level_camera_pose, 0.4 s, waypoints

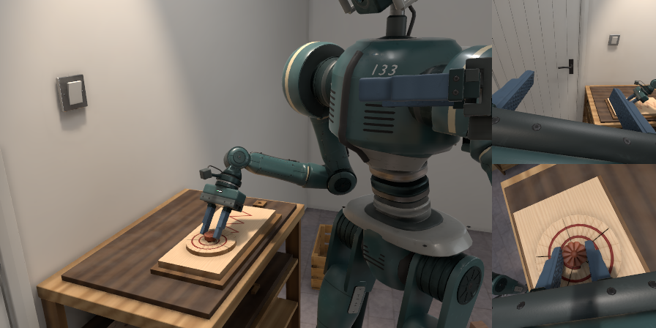R -109 508 1008, -34 79 -50, -83 0 56, 32. L 139 71 437, -89 7 45, 45 21 87, 110. Base. Camera 591, -1 31 95, 100 3 0
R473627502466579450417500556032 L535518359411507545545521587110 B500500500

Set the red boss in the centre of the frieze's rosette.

R473628502466579449417500556018
